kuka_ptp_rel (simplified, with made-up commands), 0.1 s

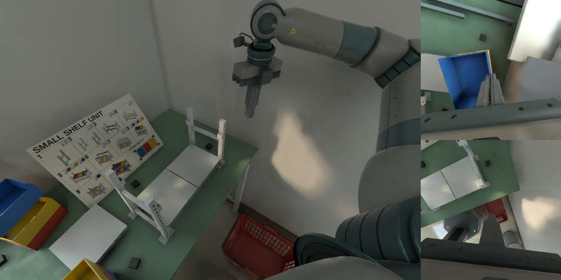R joints 101 64 -84 117 -78 102 -126, 505 -361 348, -1 0 -100, 0 -100 0, 0. L joints 103 54 -117 83 -80 74 -13, 653 460 189, 0 0 -100, 62 79 0, 2. Torso joints 752. Base. Head -26 45. Camera 129 -35 700, 64 -31 -71, -44 -90 0

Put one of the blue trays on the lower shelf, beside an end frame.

L: PTP_REL {A1 0.05, A2 0.02, A3 0.03, A4 -0.04, A5 0.02, A6 0.08, A7 -0.05}
L: GRIP(0.0)
